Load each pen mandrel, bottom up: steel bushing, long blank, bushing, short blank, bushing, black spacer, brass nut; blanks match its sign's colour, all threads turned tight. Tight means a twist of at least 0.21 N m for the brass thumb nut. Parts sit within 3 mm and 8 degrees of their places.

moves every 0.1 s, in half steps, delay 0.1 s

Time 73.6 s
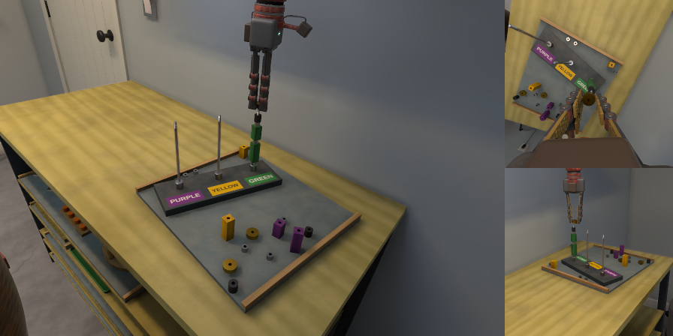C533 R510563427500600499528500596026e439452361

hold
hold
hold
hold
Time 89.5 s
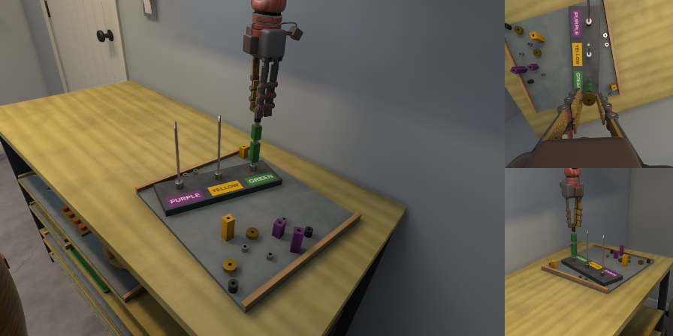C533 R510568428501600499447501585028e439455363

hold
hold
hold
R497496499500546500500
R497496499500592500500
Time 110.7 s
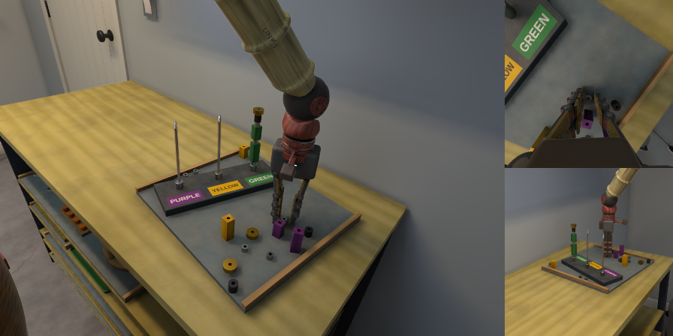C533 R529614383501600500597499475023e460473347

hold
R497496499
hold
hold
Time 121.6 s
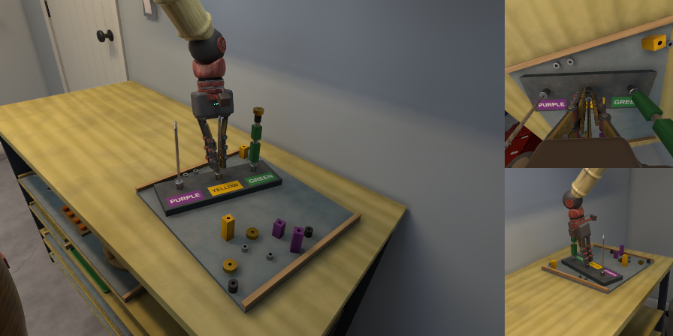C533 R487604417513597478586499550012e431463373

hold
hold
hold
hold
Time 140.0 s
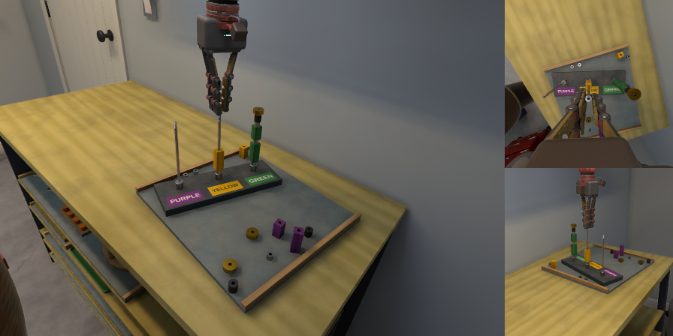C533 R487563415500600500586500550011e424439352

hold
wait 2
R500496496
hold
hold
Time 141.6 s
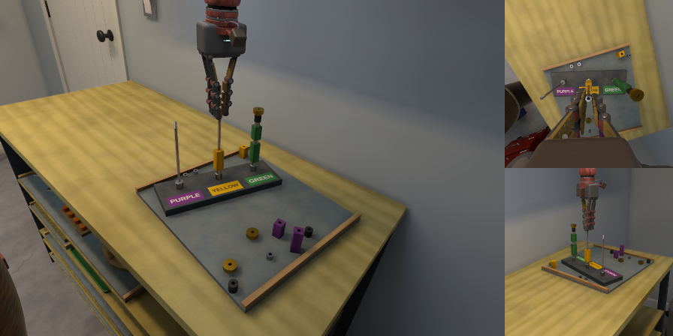C533 R487566415500600500586500550011e425440353

R497508499
R497508499
R496508497
R498506497
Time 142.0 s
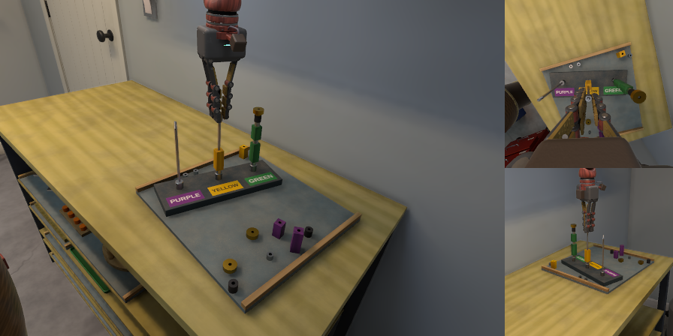C533 R487568415500600500586500550011e425441353

hold
hold
hold
R499514498
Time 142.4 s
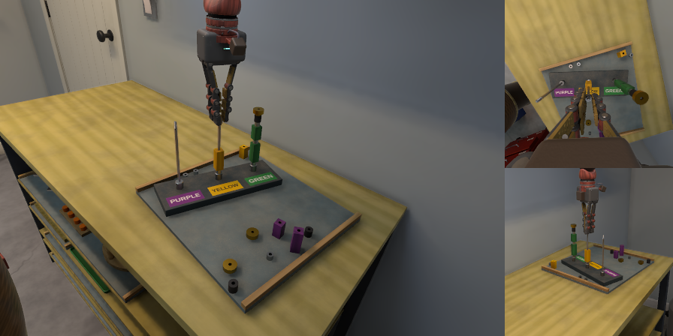C533 R487569415500600500586500550011e426441354

R499534498
R497558499
R499566498
R497562499
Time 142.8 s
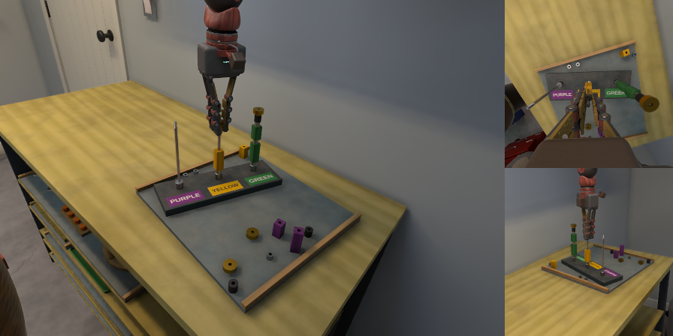C533 R487578415500600500586500550011e428444356

R498546497
R496528497
R498516497502500499512
hold
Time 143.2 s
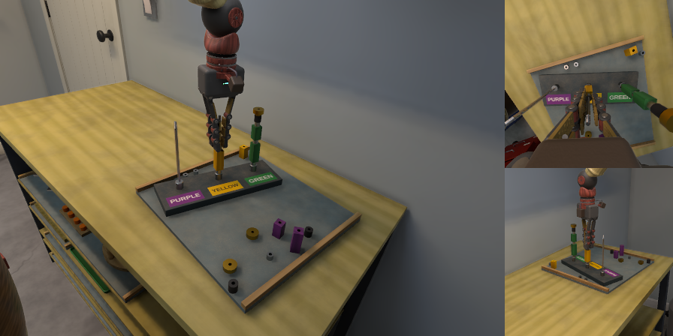C533 R487587415500600500586500550011e431449359

hold
hold
hold
hold
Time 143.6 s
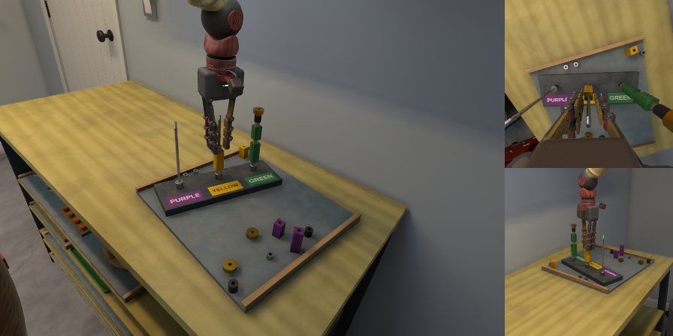C533 R487588415500600500586500550023e431450359

hold
R497496499
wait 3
R490494515
R481492531
R469490556
R465492572500498500506
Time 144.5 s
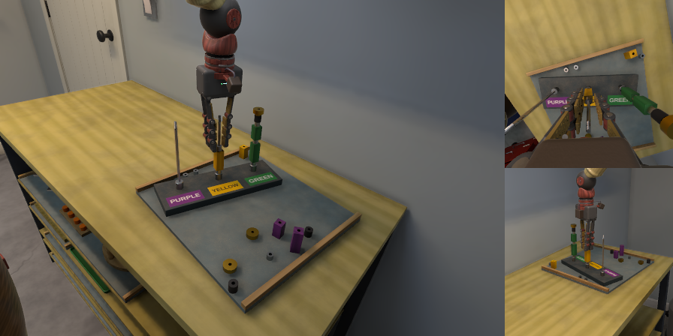C533 R486587418500600500586500551023e430450360

R474502585500492500500
R497514589500484500500
R530526582500474500500
R560530574502466499500
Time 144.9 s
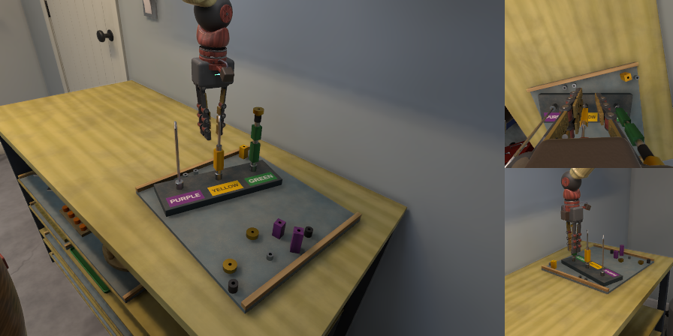C533 R481588435500600499583500555029e429456369

R577530560502464499500
R577528549503466501500
R566528537504474500500
R549528526503484498500
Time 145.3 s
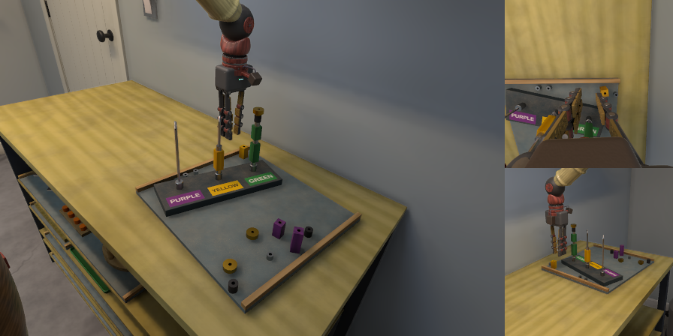C533 R495595449500600499568501573029e437472378

R529524516503492496500
R515516506
R504508500
hold
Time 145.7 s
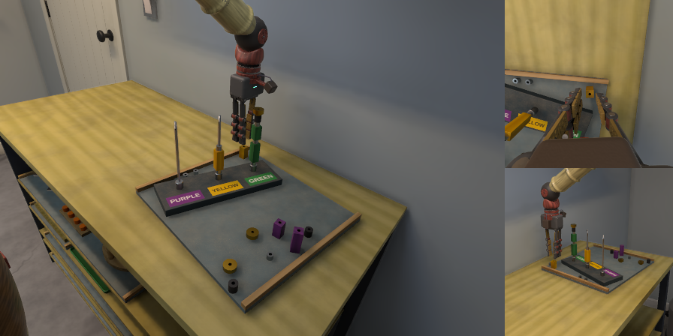C533 R502600453501600500562500578029e441482381

R499496498500500500500
R499496498
hold
R497506499
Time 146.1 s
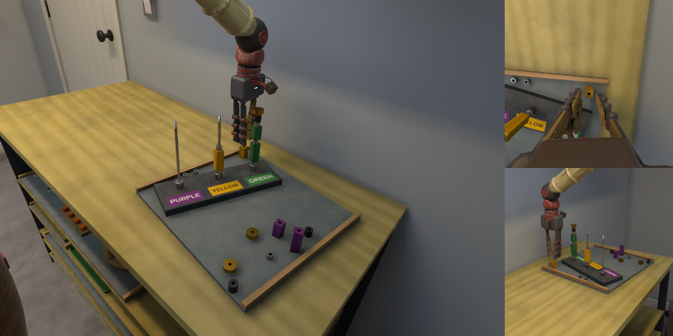C533 R502601453501600500562499578029e442482381

R499520498501500502500
R499534498
R501540497
R499532498500500500485
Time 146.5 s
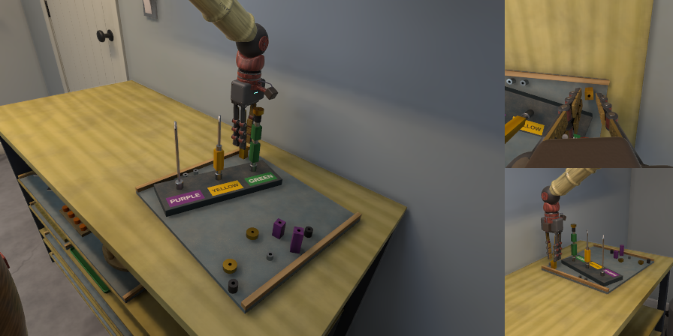C533 R503605453500600500562500578029e443486382

R496522497
R497508499
hold
hold
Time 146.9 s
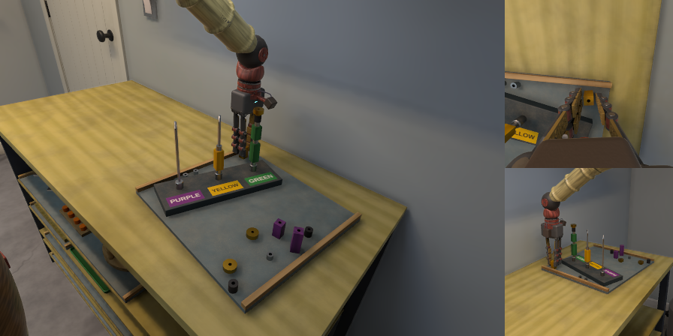C533 R503611453500600500562500578029e443489383

hold
hold
hold
hold
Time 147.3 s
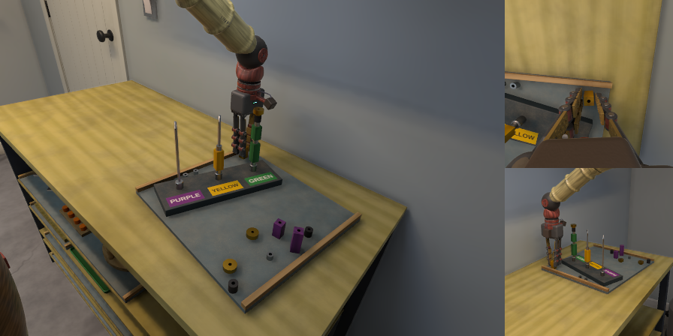C533 R503611453500600500562500578025e443489383

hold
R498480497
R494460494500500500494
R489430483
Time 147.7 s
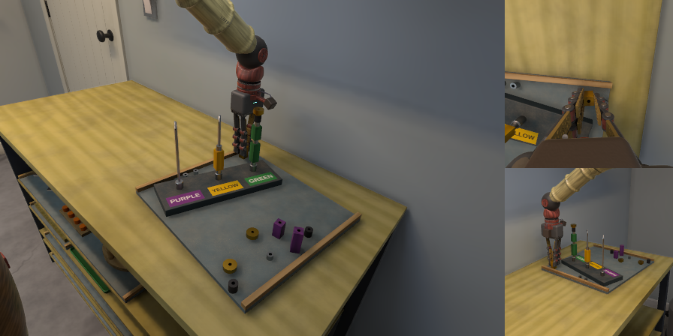C533 R502610453500600500562500578019e443489383

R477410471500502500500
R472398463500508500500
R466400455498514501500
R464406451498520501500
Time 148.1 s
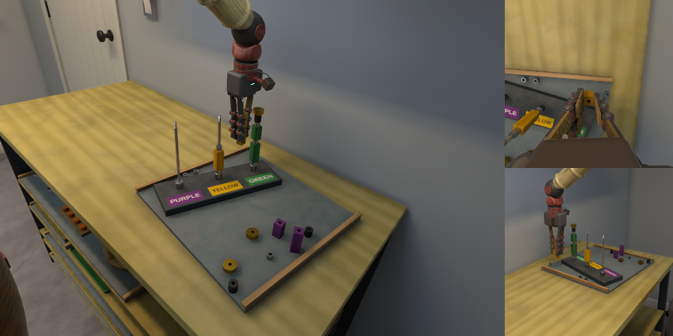C533 R499594449500600501564499577020e439473378

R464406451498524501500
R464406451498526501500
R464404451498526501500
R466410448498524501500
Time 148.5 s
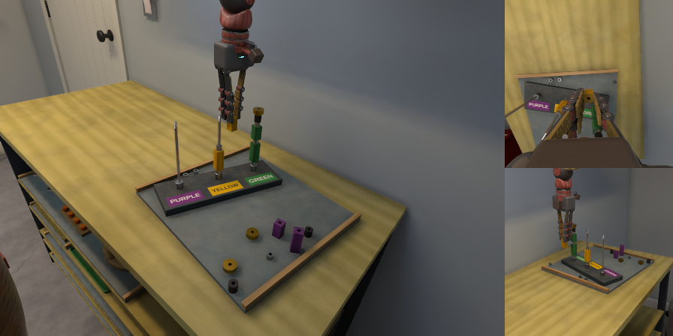C533 R492576439501600501575498566019e432455368

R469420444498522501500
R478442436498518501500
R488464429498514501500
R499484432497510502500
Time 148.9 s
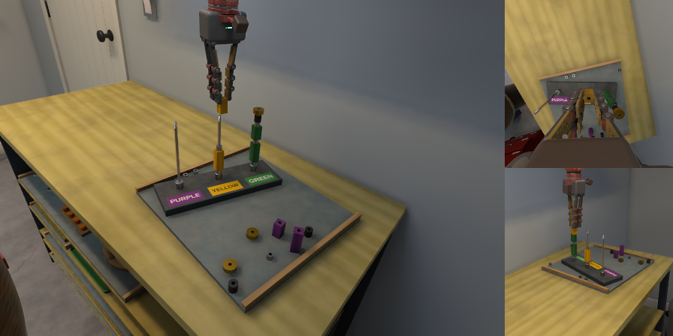C533 R487561428502600501584498554019e424442358

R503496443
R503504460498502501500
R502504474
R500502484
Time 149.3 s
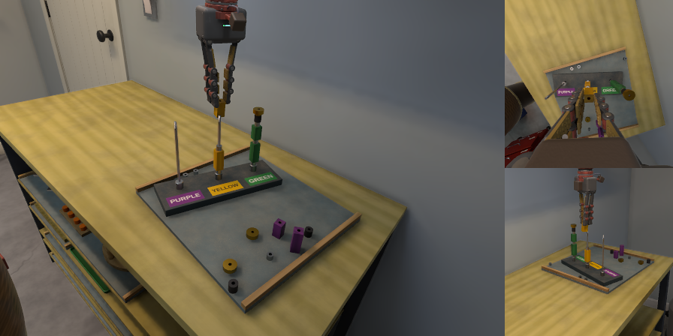C533 R487559417501600501587499550020e423437352

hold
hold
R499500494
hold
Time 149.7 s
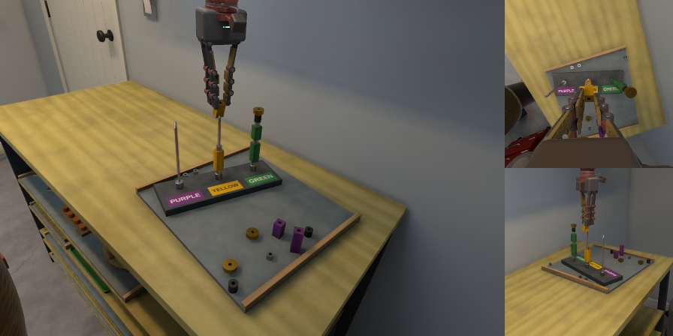C533 R487560416501600501587499550019e423437351

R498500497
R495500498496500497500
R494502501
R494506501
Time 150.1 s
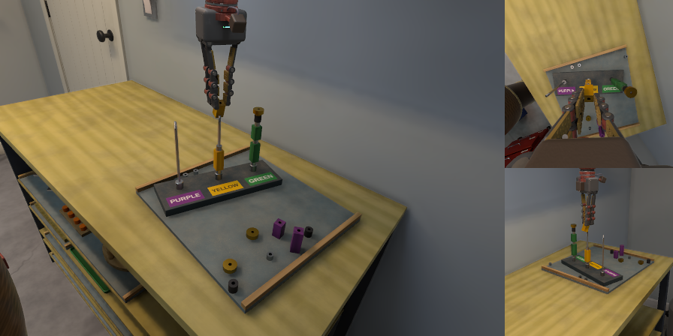C533 R487560416501600500587499550019e423437351

R498508501
R499508498
R499510498
R498510497
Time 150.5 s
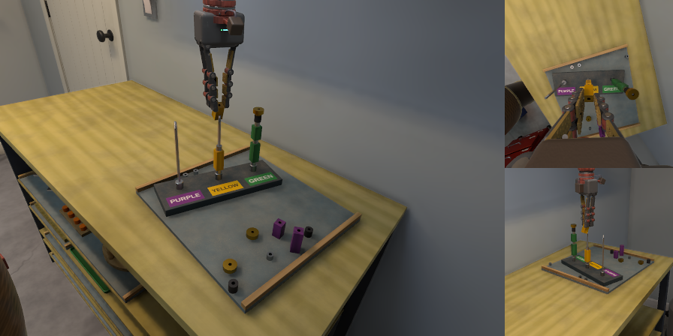C533 R486561416502600499587499550019e423438352

R500512496
R499512494
R501514493
R500496496
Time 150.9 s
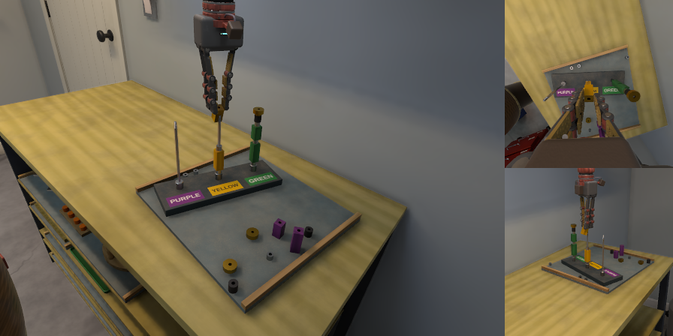C533 R486563417502600500587499550019e423438353

R501492493
hold
hold
hold
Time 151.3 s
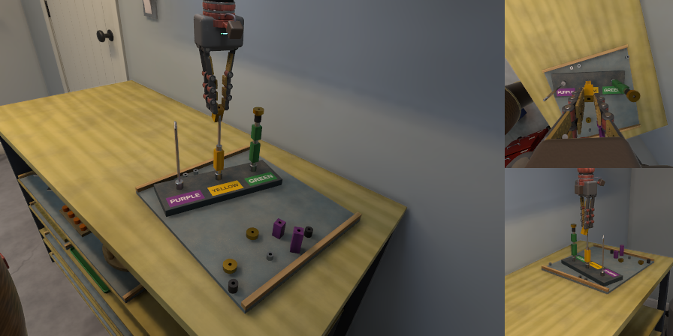C533 R486563417502600500587499550019e423438352

hold
R502500492
R501502490
R503502489
R505502488
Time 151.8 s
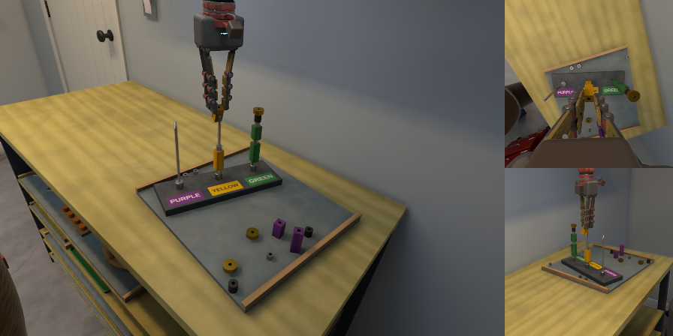C533 R486563417502600500587499550019e423438352

hold
hold
hold
hold
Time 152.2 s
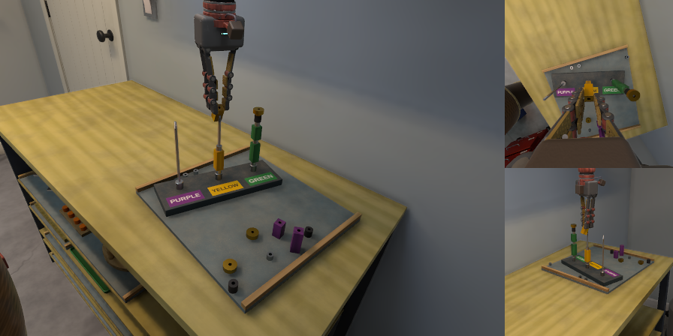C533 R486563417501600500587499550019e423438352

R501502493
R498502497
R496502497
R496502497
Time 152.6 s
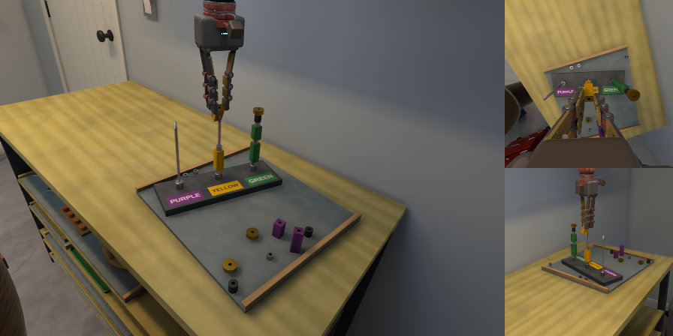C533 R486563417502600500587499550019e423438352

R496502497
R496500500
hold
hold
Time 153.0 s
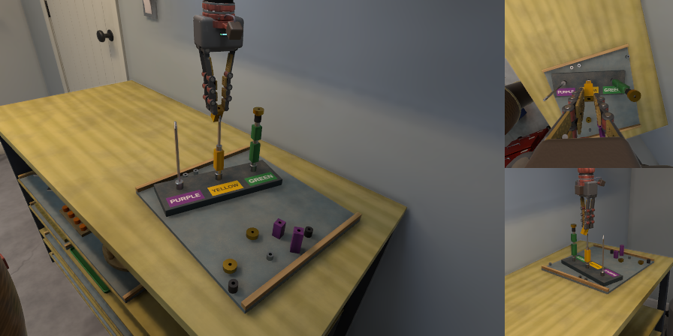C533 R486563417502600499587499550019e423439353

hold
R500512496
R502532495
R501556493
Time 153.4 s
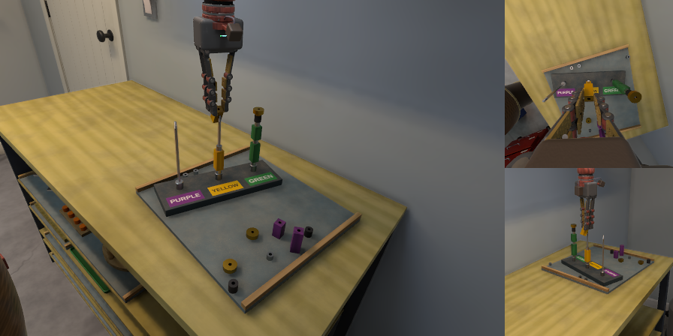C533 R486564417502600500587499550019e423439353

R501576490
R503572489
R503548494
R499528494
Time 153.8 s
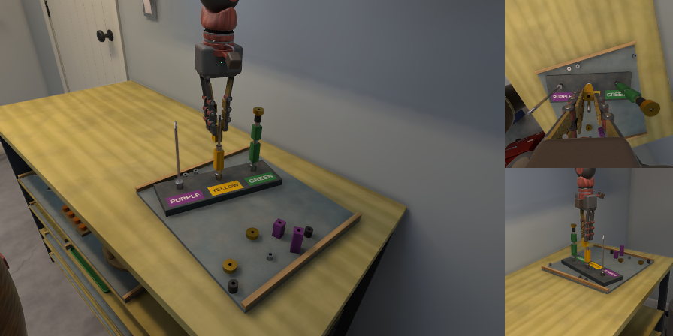C533 R486577417501600499587499550019e427444356

R496518493499500498510
R496518493497500499509
hold
hold
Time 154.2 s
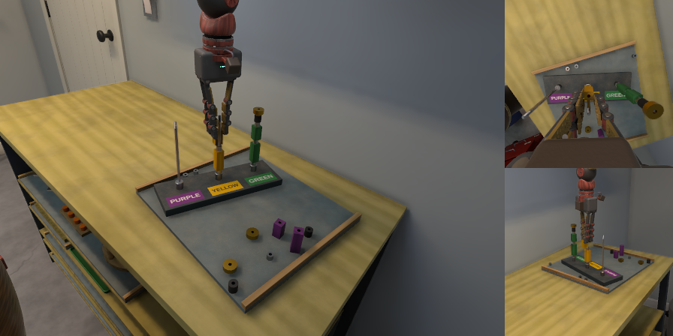C533 R486579417503600500587498550019e428446357

hold
hold
hold
hold
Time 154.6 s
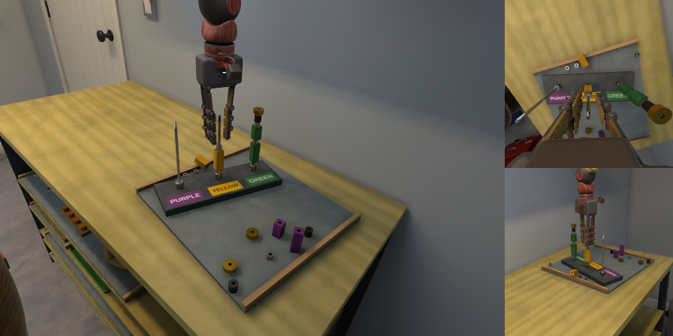C533 R487582416502600499587499550028e428447358

hold
hold
hold
hold
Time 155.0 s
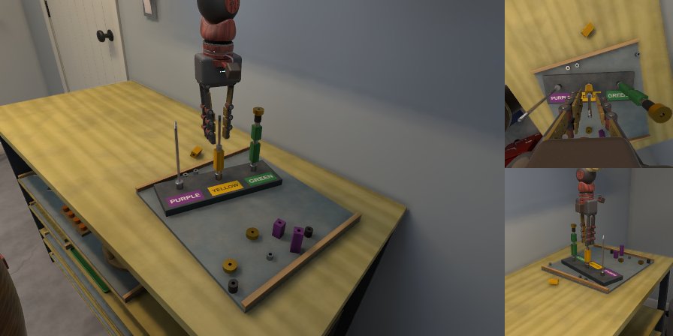C533 R486581416502600499587499550028e428447358

R490494515
R479490532
R469490556
R468494575500498500494
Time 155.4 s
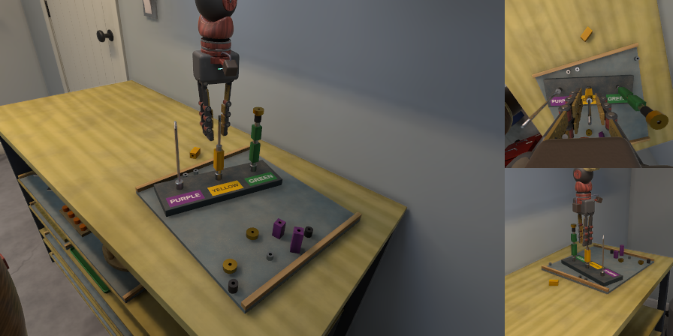C533 R484580421502600499587499550028e427447359

R484510587
R511526590503500501500
R544542579
R570550564504500503500
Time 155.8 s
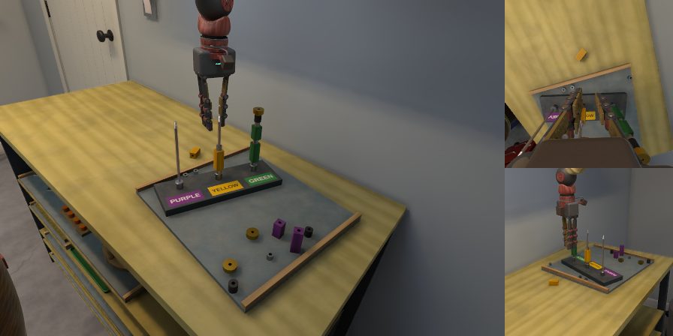C533 R483584438502600498587499550024e427454369

R584554552
R588554547
R583552543504500500500
R579548539
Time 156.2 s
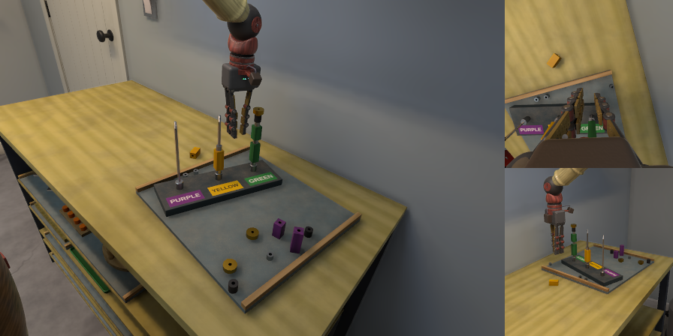C533 R499595450500600499586501550022e438473379

R565544530
R548540524
R528532514
R514522504
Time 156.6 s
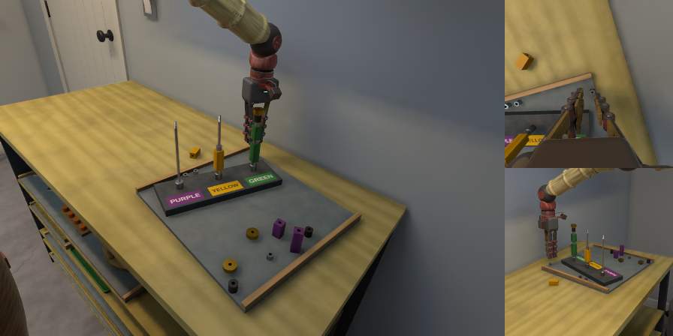C533 R511605457499600500586501550022e446493383

R504508500
hold
hold
hold
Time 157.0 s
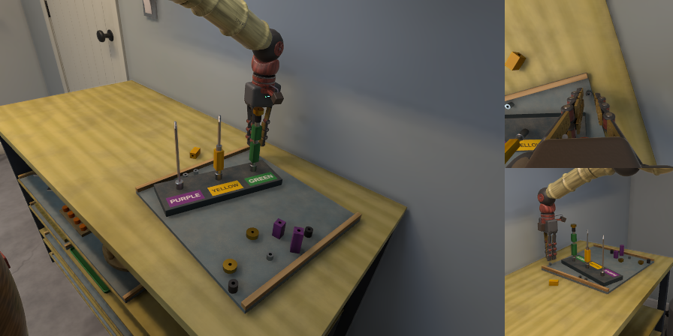C533 R513607458500600500586500550022e448498384

hold
R498510497
R498522497
R495530496499500498500
R496526497501500497486
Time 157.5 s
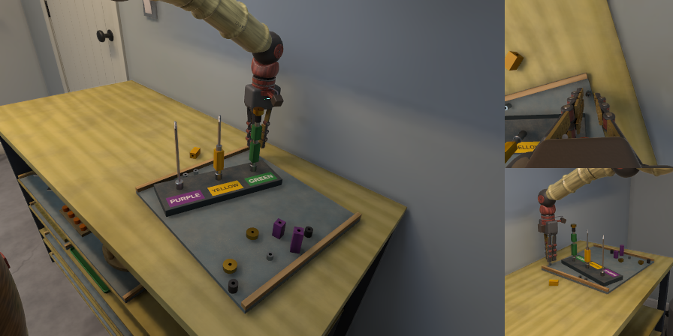C533 R513609458500600500586500550022e448499384

R496520497
R498512497
R496502497500500500500
hold
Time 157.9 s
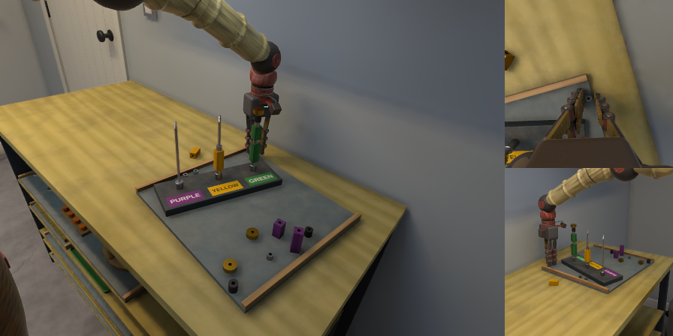C533 R513615458501600500586499550022e448502385

hold
hold
R499496498
R499496498500500500497
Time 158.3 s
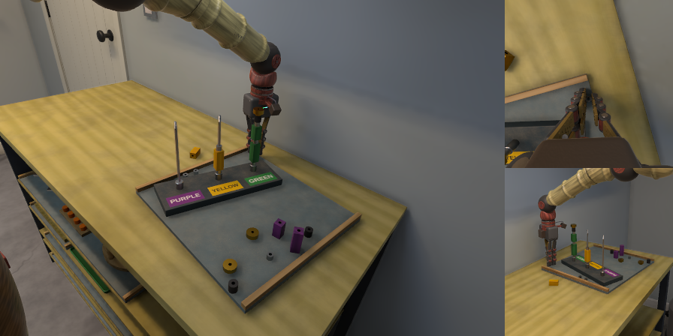C533 R512615457501600500586499550011e448502385

hold
hold
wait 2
R495494496
hold
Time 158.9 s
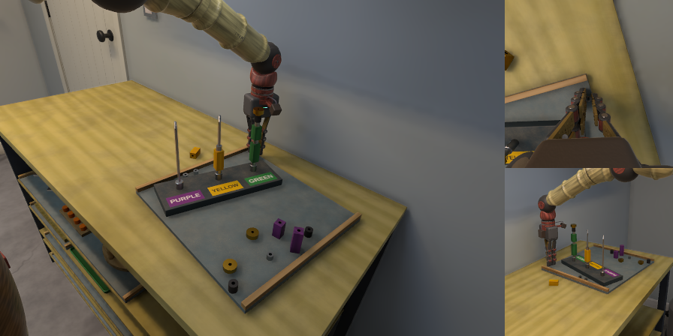C533 R513615458501600500586499550010e448503385

hold
hold
R495476496
R491450489
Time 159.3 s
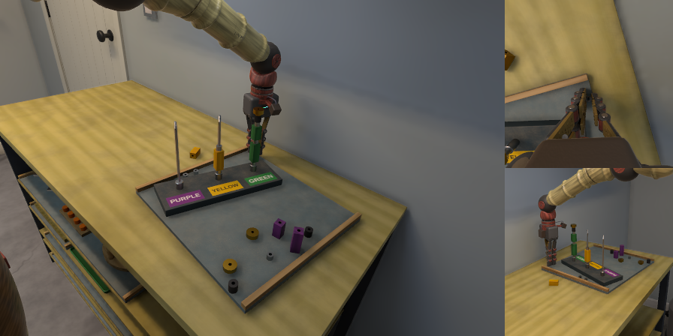C533 R512614457501600500586499550010e448502385

R485420476
R476406461
R467400449
R464402444
